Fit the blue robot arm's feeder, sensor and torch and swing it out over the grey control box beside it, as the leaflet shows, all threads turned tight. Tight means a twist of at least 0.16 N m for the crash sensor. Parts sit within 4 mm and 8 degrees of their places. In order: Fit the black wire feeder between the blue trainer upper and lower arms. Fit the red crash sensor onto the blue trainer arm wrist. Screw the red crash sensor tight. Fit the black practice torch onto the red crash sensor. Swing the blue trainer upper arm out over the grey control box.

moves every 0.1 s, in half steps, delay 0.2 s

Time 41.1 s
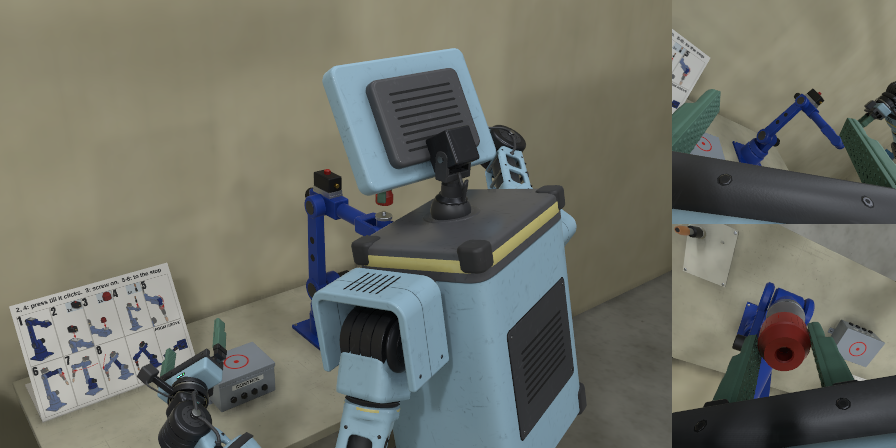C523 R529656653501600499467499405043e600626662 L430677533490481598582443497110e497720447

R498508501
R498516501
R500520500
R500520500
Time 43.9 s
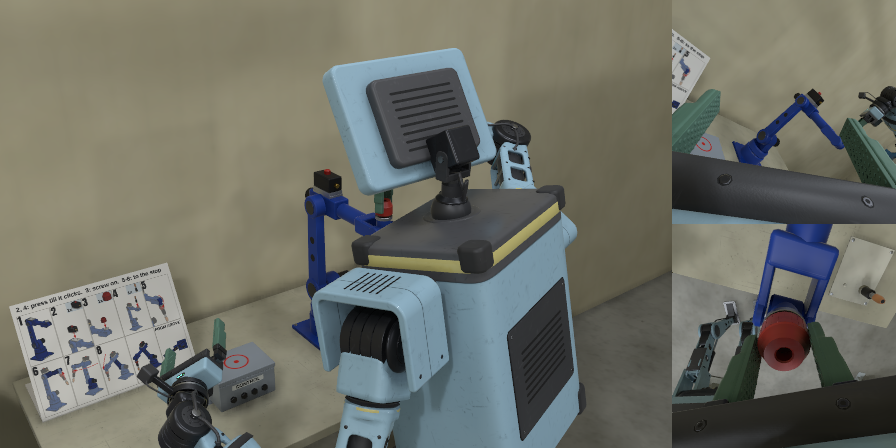C523 R528662653501600499563500578043e603622661 L430677533490481598582443497110e497720447

R502504499500610500500
R502504499500610500500
R502504499500610500500e503488496
R502504499500610500500
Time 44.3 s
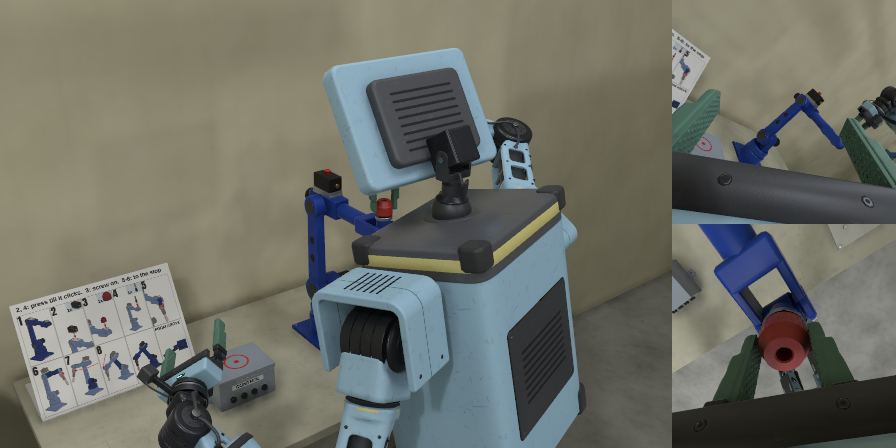C523 R529662653501600499600499508043e604620660 L430677533490481598582443497110e497720447

R502504499500610500500
R502504499500604500500e501490497
R500504500500566500500
hold
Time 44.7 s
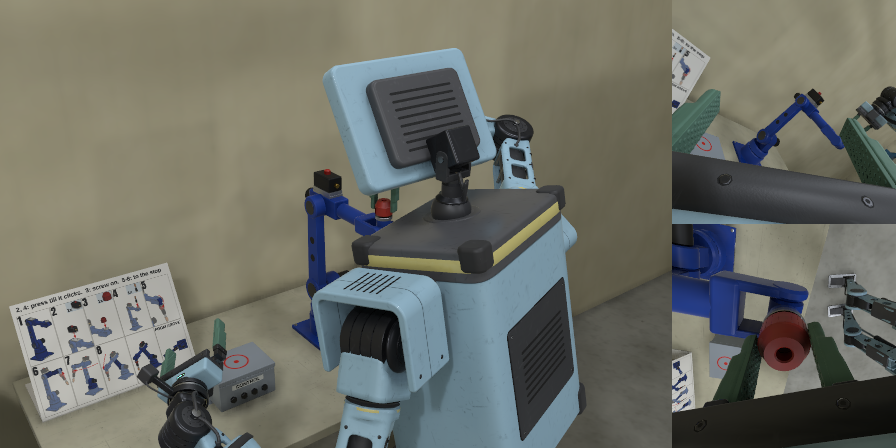C523 R529662653501600499575498434043e604618659 L430677533490481598582443497110e497720447

R500504500500504500500
hold
R500500500
hold
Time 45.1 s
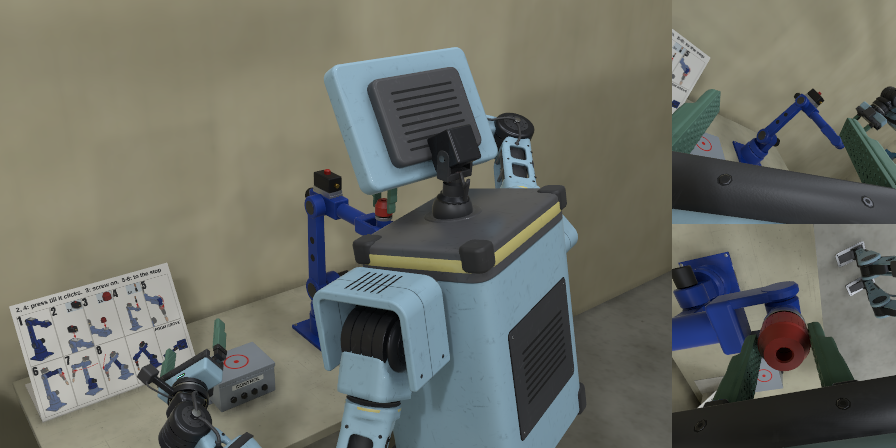C523 R529662653501600499560498420043e604618659 L430677533490481598582443497110e497720447

hold
hold
R500500500500500500511
hold
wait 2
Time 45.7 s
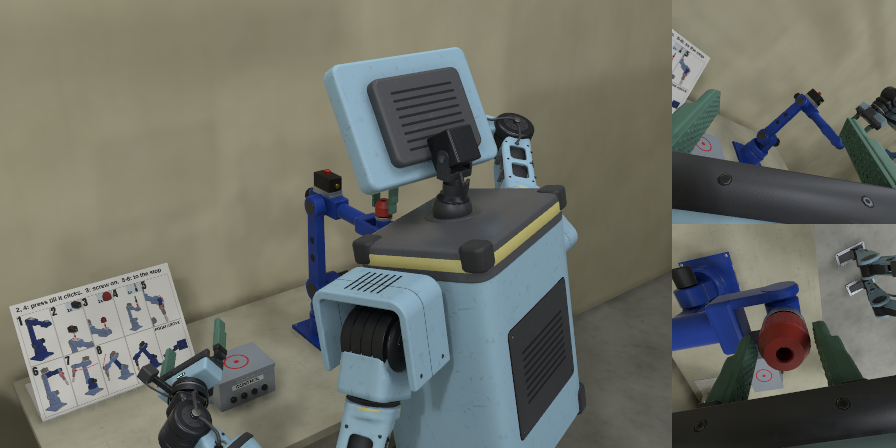C523 R529662653501600499560498420054e604618659 L430677533490481598582443497110e497720447

R498500501500496500500
R500502500500462500500
R500504500500420500500
R502504499499396498500
R500502500499390498500e499506503
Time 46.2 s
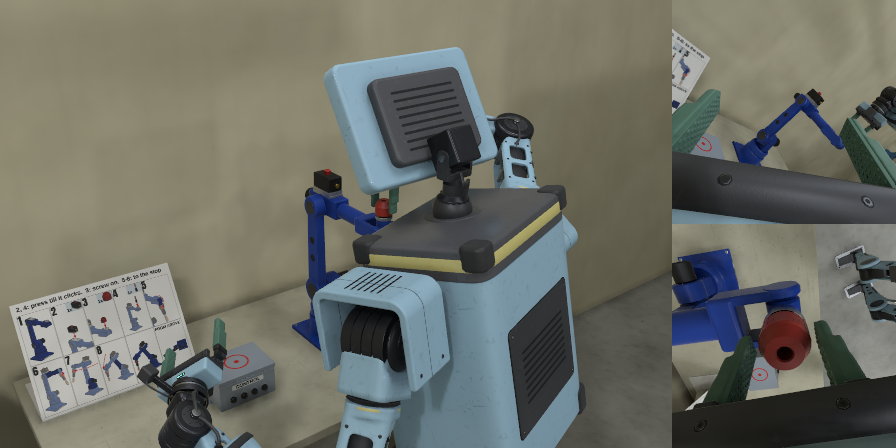C523 R529663653501600499575498434054e604619660 L430677533490481598582443497110e497720447

R500502500500388500500
R500500500500388500500
R500502500500388500500
R500500500500388500500e499508503
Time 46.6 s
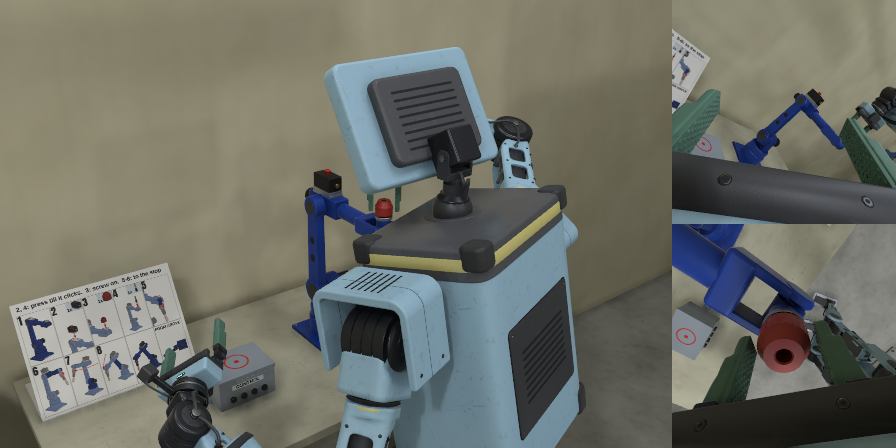C523 R529663653501600499599499510054e603621660 L430677533490481598582443497110e497720447

R500500500500388500500
R500500500498388501500e501506502
R500502500498390501500
R500500500500390500500
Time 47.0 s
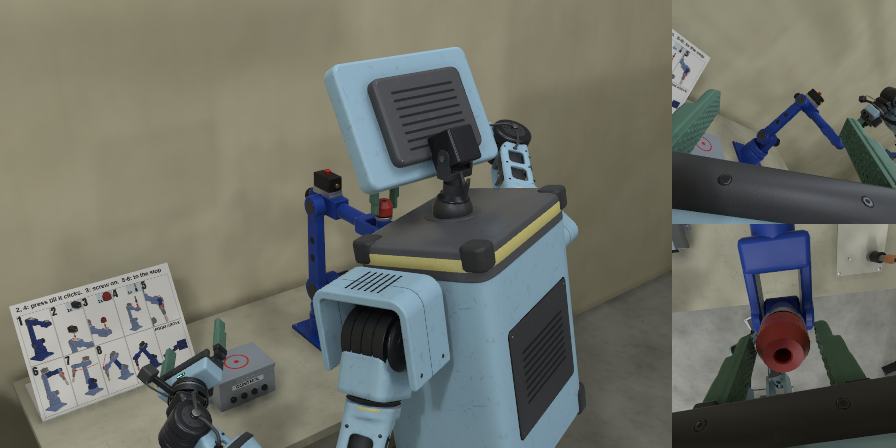C523 R529663653501600499559500581054e603623661 L430677533490481598582443497110e497720447

R500498500500388500500e498502501
R500500500500388500500
R500500500500388500500
R500502500500388500500
